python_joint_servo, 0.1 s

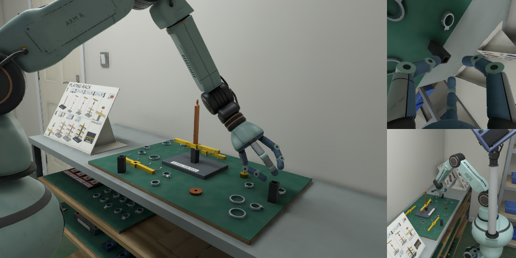R joints 20 39 100 -77 38 129, 484 -354 98, 9 -70 -71, 9 -70 71, 45, tips 0 -31 147, 26 15 146, -27 16 146. Torso joints 271. Base. Camera -156 -604 356, 75 62 -23, 64 -76 4
arm.servo_j([0.347, 0.687, 1.740, -1.340, 0.660, 2.257])
arm.gripper.move(0.045)
arm.move_thumb(0.000, -0.031, 0.147)
arm.move_index(0.026, 0.015, 0.146)
arm.move_middle(-0.027, 0.016, 0.146)
torso.move(0.271)
base.move(0.000, 0.000, 0.000)

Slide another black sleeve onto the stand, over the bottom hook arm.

arm.servo_j([0.350, 0.723, 1.748, -1.411, 0.640, 2.338])
arm.gripper.move(0.046)
arm.move_index(0.027, 0.016, 0.146)
